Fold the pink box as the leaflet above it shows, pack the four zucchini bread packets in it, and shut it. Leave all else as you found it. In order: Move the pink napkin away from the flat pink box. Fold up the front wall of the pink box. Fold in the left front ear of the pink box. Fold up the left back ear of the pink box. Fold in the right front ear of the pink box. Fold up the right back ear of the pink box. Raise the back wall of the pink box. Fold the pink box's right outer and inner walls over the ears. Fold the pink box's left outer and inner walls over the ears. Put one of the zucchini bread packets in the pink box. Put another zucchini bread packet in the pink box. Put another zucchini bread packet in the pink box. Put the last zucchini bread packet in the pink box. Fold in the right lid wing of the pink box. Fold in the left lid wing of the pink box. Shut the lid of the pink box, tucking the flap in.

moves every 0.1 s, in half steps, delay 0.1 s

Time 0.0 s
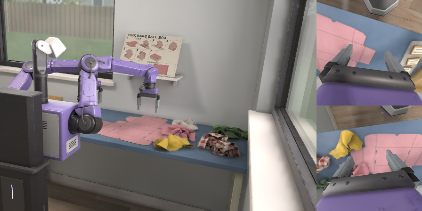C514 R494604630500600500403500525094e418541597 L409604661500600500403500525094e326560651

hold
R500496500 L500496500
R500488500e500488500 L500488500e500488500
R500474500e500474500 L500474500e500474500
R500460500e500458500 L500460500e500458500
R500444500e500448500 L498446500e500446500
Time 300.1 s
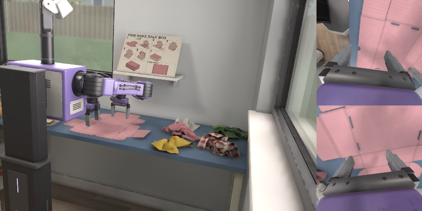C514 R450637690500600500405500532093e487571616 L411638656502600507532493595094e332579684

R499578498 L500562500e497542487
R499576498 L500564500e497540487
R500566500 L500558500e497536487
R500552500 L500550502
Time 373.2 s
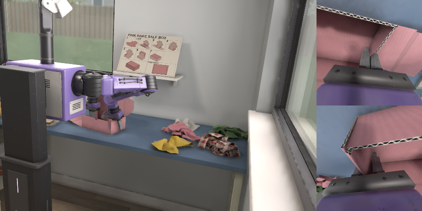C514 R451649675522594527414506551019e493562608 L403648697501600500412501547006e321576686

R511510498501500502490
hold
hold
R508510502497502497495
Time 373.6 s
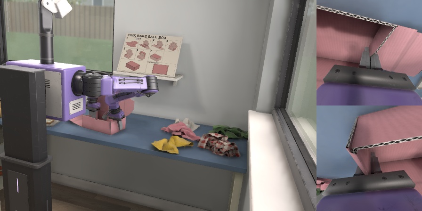C514 R451649674519594529413502550013e495562605 L403648697501600500412501547006e321576686

R508508502497502497495
hold
hold
hold
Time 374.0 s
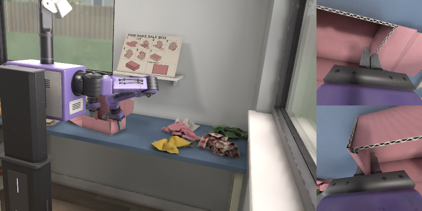C514 R451649674518594529413501550013e495562605 L403648697501600500412501547006e321576686

R510512502
R510518502
R510524502
R510530502
R510534500
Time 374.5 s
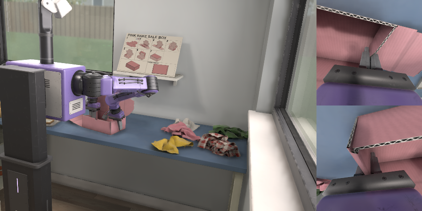C514 R451649674518594529413501549012e495562605 L403648697501600500412501547006e322576686

R510538500
R510540500
hold
R510540500495504495510
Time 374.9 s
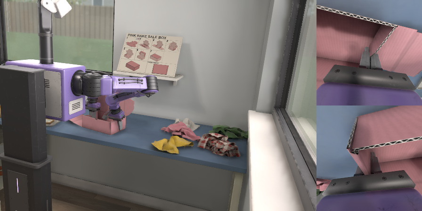C514 R451650674518594530413501549013e495562605 L403648697501600500412501547006e322576686

hold
hold
R509534504
R509534504
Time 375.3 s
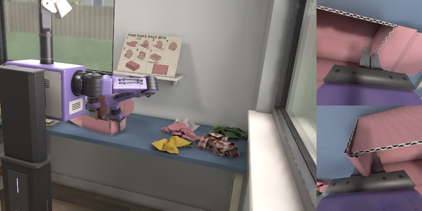C514 R451651674518594528413502550023e494563606 L403648697501600500412501547006e322577686

R509536504499502494491
R509538504
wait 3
R509530504
R507524506499502494504
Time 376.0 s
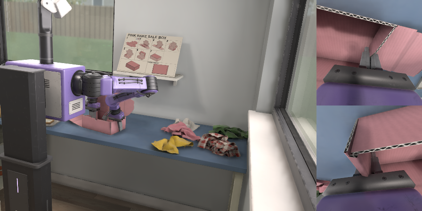C514 R451651674518594528413502549015e494563606 L403648697501600500412501547006e322577686

R506514508
R504504509501502494495
R503502511
R501502513503502495493
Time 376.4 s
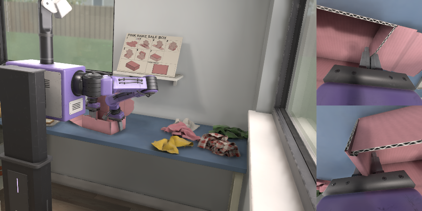C514 R451651674518595527413503549015e494562606 L403648697501600500412501547006e321576686

hold
hold
hold
hold
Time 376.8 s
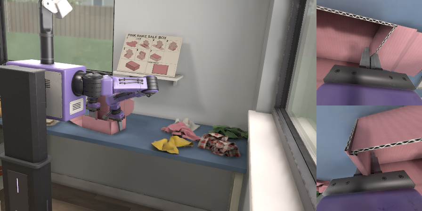C514 R451651674517595528413501549013e494562606 L403648697501600500412500547006e321576686

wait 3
R502506507
R502512507
R502518507
R502524507
R502530507
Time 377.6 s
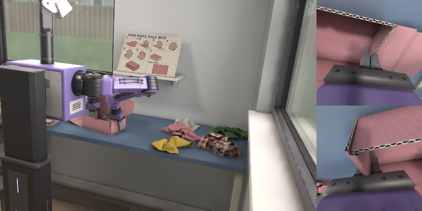C514 R451651674517595528413501549013e494562606 L403648697501600500412500547006e321576686

R502534507
R502536507
R502538507
hold
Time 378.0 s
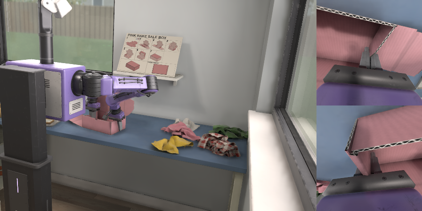C514 R451651674517595528413501549013e494562606 L403648697501600500412500547006e322576686

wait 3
R502540507500504492510
hold
R502538507
hold
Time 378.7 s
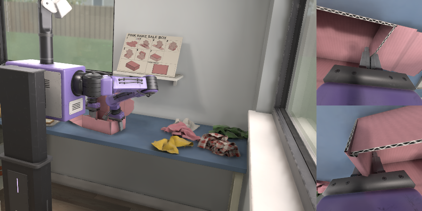C514 R451651674516595528413501549023e494562606 L403648697501600500412500547006e321577686

R504536507
R504536507500504490491
R504538507
hold
R504538507502504492500
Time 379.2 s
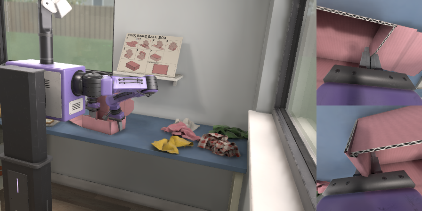C514 R451651674517595527413502549014e494562606 L403648697501600500412500547006e321577686

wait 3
R504530507
R504522507502504492505
R504512507
R504502507502504492497
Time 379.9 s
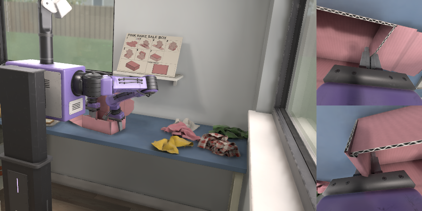C514 R451651674517595527413501549019e494562606 L403648697501600500412500547006e321577686

R502500507
R502502507502504492490
hold
hold
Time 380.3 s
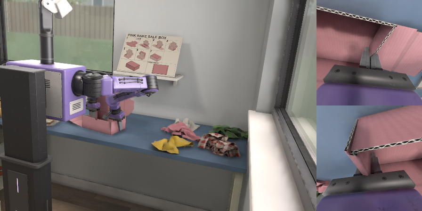C514 R451651674517595528413501549013e494562606 L403648697501600500412500547006e321576686

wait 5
R504504507
R504510507
R504516507
R504522507
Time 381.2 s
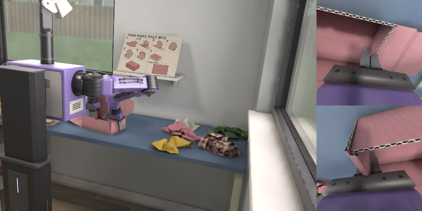C514 R451651674517595528413501549013e494562606 L403648697501600500412500547006e321576686

R504528507
R504534507
R504536507
R505538505
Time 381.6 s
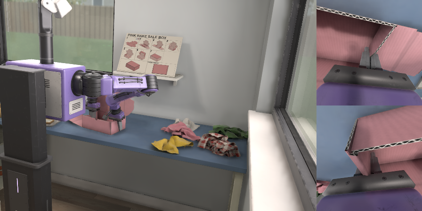C514 R451651674517595528413501549013e494561606 L403648697501600500412500547006e322576686

R505540505
hold
R505538505
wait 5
R504538507500504492510
hold
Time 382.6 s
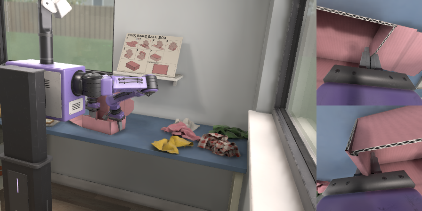C514 R451651674516595528413501549015e494562606 L403648697501600500412500547006e321577686

R504536507
R504536507
R504538507
R504538507500504490492
hold
